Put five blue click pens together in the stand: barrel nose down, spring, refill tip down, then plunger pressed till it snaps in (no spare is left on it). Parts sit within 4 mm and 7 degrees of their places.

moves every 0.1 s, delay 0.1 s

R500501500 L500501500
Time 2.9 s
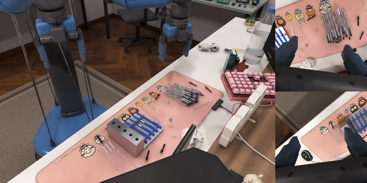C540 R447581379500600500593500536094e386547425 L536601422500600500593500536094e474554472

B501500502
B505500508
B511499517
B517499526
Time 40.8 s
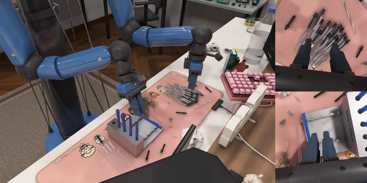C540 R507635378521595477432497427012e420595397 L561639426500600500481500402040e492594466

R516508507517498516500
R510507505511499510500
R505506503506500505500
R502504502
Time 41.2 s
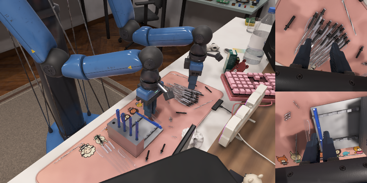C540 R513638380502600498434499425012e433590394 L561639426500600500481500402040e492594466

hold
R500501501500500500500
hold
R500503500
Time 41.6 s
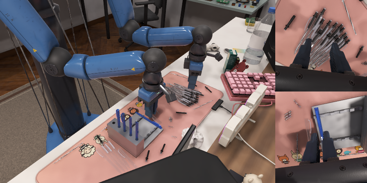C540 R513638381500600500434500425012e435590393 L561639426500600500481500402040e492594466

R500512500
R500520500
R500521500
R500517500
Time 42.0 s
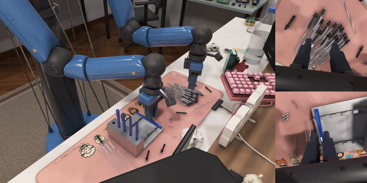C540 R513645381500600500434500425012e435590393 L561639426500600500481500402040e492594466

R500513500
R500511500
R500508500
R500505500500499500488
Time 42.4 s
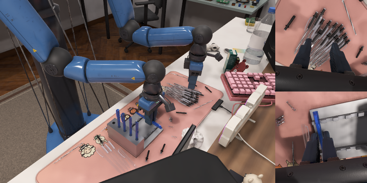C540 R513650381500600500434500425012e435590393 L561639426500600500481500402040e492594466

hold
R500501500500500500500
hold
hold
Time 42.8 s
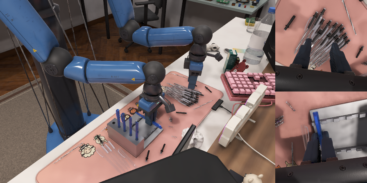C540 R514650381500600500435500424009e435590393 L561639426500600500481500402040e492594466

hold
R500500500 L500501499
R500495500 L498501495
R499489500499500499500 L495500489
R497481499495500495500 L490498478
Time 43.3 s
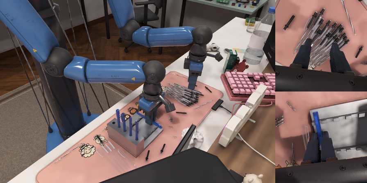C540 R514648381500600500435500424009e434590393 L560639425500600500481500402040e492593465

R494475497491501490500 L484495468500500500482
R488471494485501484500 L480491458
R480471491480501479500 L477490451500501500500
R475472489478502476500 L475493448500502501500
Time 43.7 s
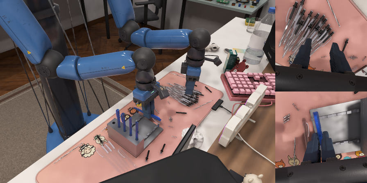C540 R511638380514598486434499425009e424594396 L554636412500600500481500402040e492593460

R472474488477502475500 L474497448499502502500
R471476488476501475500 L475503448499502502500
R470477488475501474500 L476510448500503502500
R470478488475502474500 L478516453500503502500
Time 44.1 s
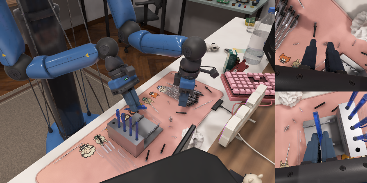C540 R497625374549572451431498427009e386598398 L542635387498600500477500403022e493587446

R470479489476502474500 L480520458500503502500
R472482490477501475500 L485521468500503501500
R476486491477501476500 L490519477499502501500
R483491493480500480500 L494515486499501501500
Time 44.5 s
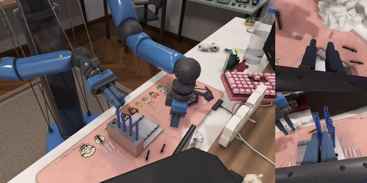C540 R486616370566535433429499430009e369594394 L534642371496600502473501404022e494583438

R490496495485500484500 L496510492
R496501496491500490500 L498506496
R500504497495500495500 L500503499
hold
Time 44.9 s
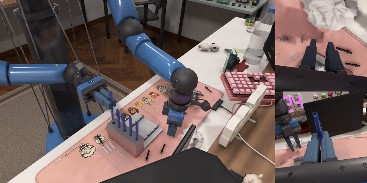C540 R481614367570502429429500430009e364593392 L532646367495600501473500404022e494581434

hold
hold
R500503500 L500506501500501500500
R500506499 L499511501
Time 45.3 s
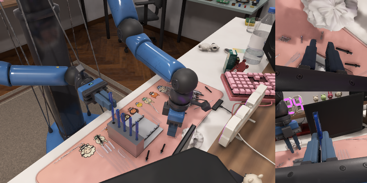C540 R481614367570500429429500430009e365593392 L532647367495600501472499404022e494581434

R500509499 L499512501500501500500
R500512500 L499511501500502500500
R500516500 L499510501
R499520500 L499509500
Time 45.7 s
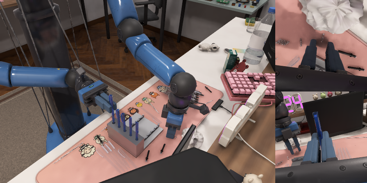C540 R481617367570500429429500430009e366593393 L532651367495600501470500404022e494581434

R499522500 L500507500
R500521500 L500505500
R500516500 L500504500
R500512500501501500510 L500504500500500500477
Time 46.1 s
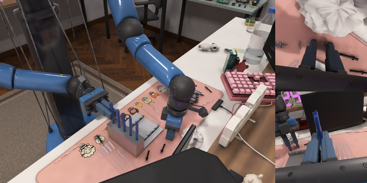C540 R481627367570500429429500430009e369594393 L531653367495600501470500405023e494581434

R500507500501501500506
R500503500500500501500
hold
hold
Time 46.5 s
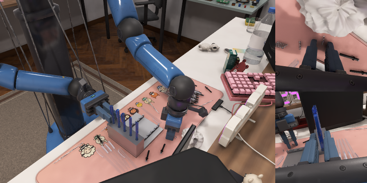C540 R481629367569500428428500431018e370595393 L532654368495600502470500405014e494580434

hold
R500501500 L499503499
R498497503501500500500 L499498500500499501500
R495493505504501499500 L498491500499498504500
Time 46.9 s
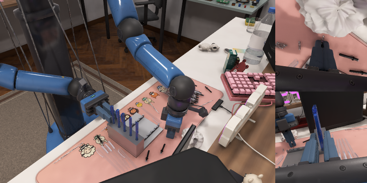C540 R480629367570500428428500430015e369595393 L531653367495600501470500405004e494581434

R493489506512504497500 L494483497496493511500
R493487506520508496500 L489477494493488519500
R494486506526512494500 L483471491491485525500
R495485506530515493517 L479468489490483529500
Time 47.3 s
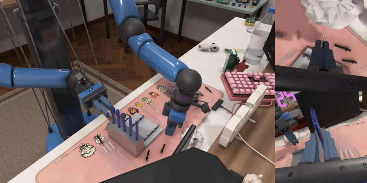C540 R478623369563513424423518439015e368594389 L528645365475597492484488402004e498580436

R497485506532516492500 L478466488491482531500
R497486506532517492500 L477466488492483532500
R498488506531518493500 L477466487492484533500
R499490507532518494500 L476466487492484534500
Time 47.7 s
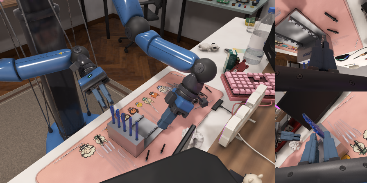C540 R476617372550540423417547470015e371595391 L519632361444578472515476404004e501580439

R500492508532517494500 L477466487492485534500
R501493509533516495500 L478467487492486534500
R502495510534514497500 L479469487493488533500
R503498511534513498500 L480473489493490532500
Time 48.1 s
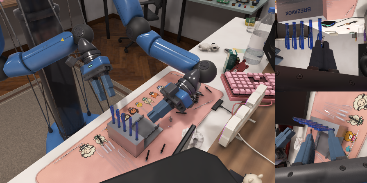C540 R476612376535574443421556524032e383598397 L508614355422533448550484415004e500584444

R504502513534511500500 L483481490493492528500
R506506514533508501500 L487489492495494522500
R507511514528505502500 L491496494497496514500
R508518514521503504500 L493501496498498507500
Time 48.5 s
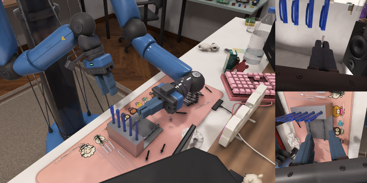C540 R478613381530592477427538557032e391599400 L502607351421501438562497421004e497585445

R510530514513502506500
R511541515506500508500
R511549517503500511500 L500502500
R510551517502500513500
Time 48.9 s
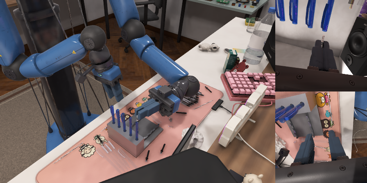C540 R483627388519598497426516566032e398599399 L500607350423495437563500422004e496586445

R508544516502500512500
R505534514502500510500
R503522511501500507500
R502513507500500504500
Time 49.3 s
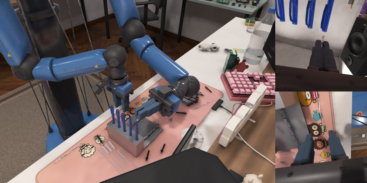C540 R486645394502600500425501566032e406598399 L500607350423495437563500422004e497586445

R501506504
hold
hold
hold
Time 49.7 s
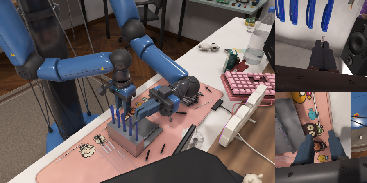C540 R486647396500600500425500566032e407598399 L500607350422495437563500422004e497586445

R500509499 L499504499
R501517499500501500500 L499507499
R501517500 L499509500
R501513500500501499500 L500509500
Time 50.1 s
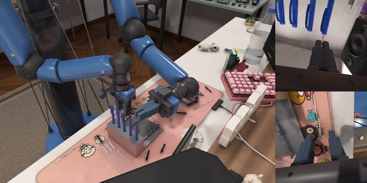C540 R487651395500600500426500567032e407598399 L500608350422495437563500422004e497585444

R500509500 L500508500
R499505500 L500506500
R500504500
L501502499
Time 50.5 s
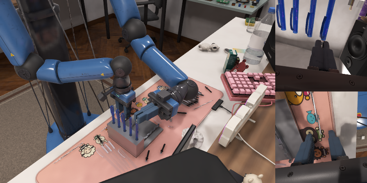C540 R487654395500600500426500567032e407598399 L500611350422495437563500422004e498584444

hold
hold
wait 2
R500504500500500500468 L500502500500500501510
hold
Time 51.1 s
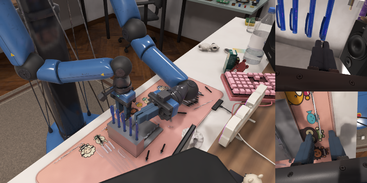C540 R487654395500600500426500567032e407598399 L500611350422495437563500422004e498584443

hold
hold
hold
hold
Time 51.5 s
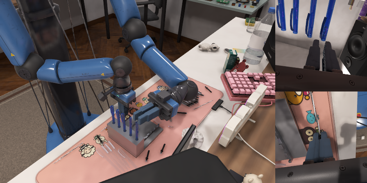C540 R487654396500600500426500567002e407598399 L500611350423495437563500422014e498584443

hold
hold
hold
hold
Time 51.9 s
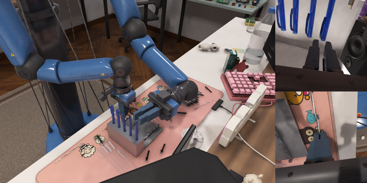C540 R487654396500600500426500567001e407598399 L500611350423495437563500422014e498584443

L501502499
hold
hold
hold
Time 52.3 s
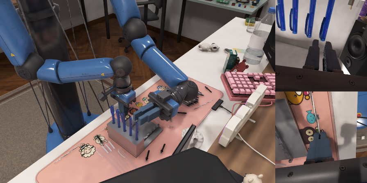C540 R487654396500600500426500567001e407598399 L500611350423495437563500422014e498584443

R499497500501500500500 L505500504501500499500
R499488500502500499500 L510500508503501497500
R498473500506501496500 L515506514509503492500
R496460499511503494500 L518514519517504487510
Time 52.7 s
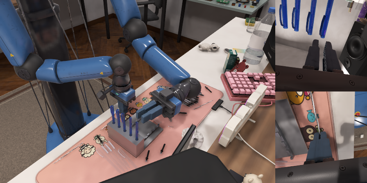C540 R487647395503600504426499568001e405598398 L504612353421503439561502421014e499585445

R493450496517504491500 L522523524523503482500
R492445493520505489500 L525529526527501479500
R493444487522506486500 L526533527528498477500
R495445482523506484500 L527534527527495476500
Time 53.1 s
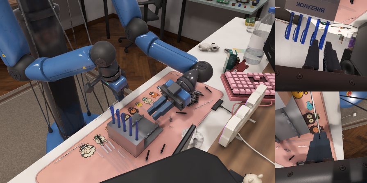C540 R484627393518595527430493571001e401598398 L513621363426542448562512422022e500586448

R499448477522507482500 L527534527526491476500
R503450473521508480500 L527533527524488476500
R507454468520508478500 L527531525522486476500
R511457463519508476500 L525529523520485477500
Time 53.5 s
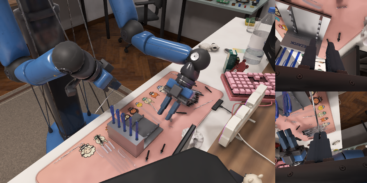C540 R484604383547572551436488576001e400599396 L525635375456582463577514438024e495589452

R516461459518509474500 L520525518515487480500
R519464456516510474500 L515520513511489484500
R521470454513510474500 L511514509507492489500
R523476456511510475500 L506510506503496494500
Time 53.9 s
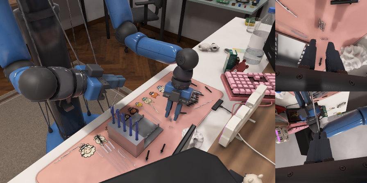C540 R492586362577530556443493582001e403598389 L534645383488596476590501457024e488592456

R522484464509508478500 L502506502501499498500
R519491474506507482500
R513498486504505488500 L500501500
R508502496502503493500
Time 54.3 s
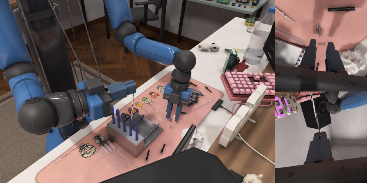C540 R499581350586504550450499586001e405597386 L535646383490597477591500458024e488593456

R504503500
hold
hold
R500504500 L499505499500499500489
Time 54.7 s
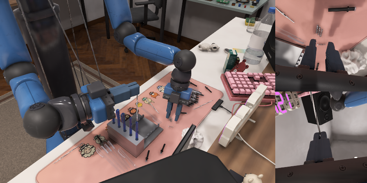C540 R501581350587500549451500587001e405597386 L535646383490597477591499458024e488593456

R499506501 L498509498
R499508501 L498511497
R499510501 L499511498
R500512500 L499510498
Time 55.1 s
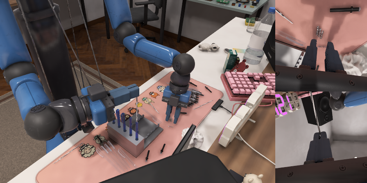C540 R500584350587500549451500587001e404597387 L534650382490597477591500459013e488593456

R500514500 L499508498
R500521500 L500506498500499500500
R500529500 L500504499
R500529500 L500503502
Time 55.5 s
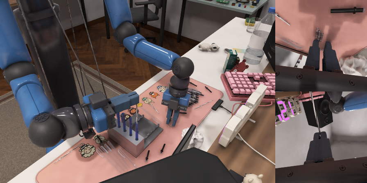C540 R500591350587500549451500587001e404597387 L534653382490597477591500459013e488592456

R500526500 L501502504
R500523501 L501503503
R500519501 L501504502
R500511500 L500504501
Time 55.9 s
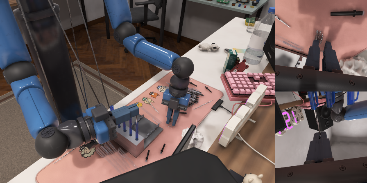C540 R500602350587500549451500587001e404597387 L534653382490597477591500459013e488593456

hold
hold
hold
hold
R501512500
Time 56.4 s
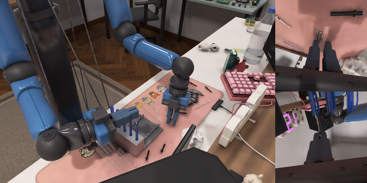C540 R500603350587500549451500587001e404597387 L534653382490597477591500459013e488593456

R501521499
R502518500
R502510500
R500505500
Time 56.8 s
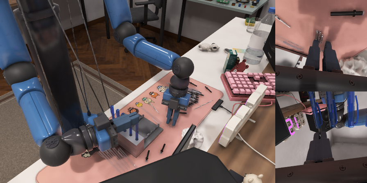C540 R501609350587500549451500587001e405597386 L534653382490597477591500459013e488593456

R497503499
R498505499
R501506500
hold
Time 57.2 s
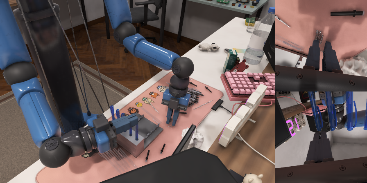C540 R500611350587500549451500587001e405597386 L534653382490597477591500459013e488593456

hold
R501501500500499500513 L500504501501500500487
hold
hold
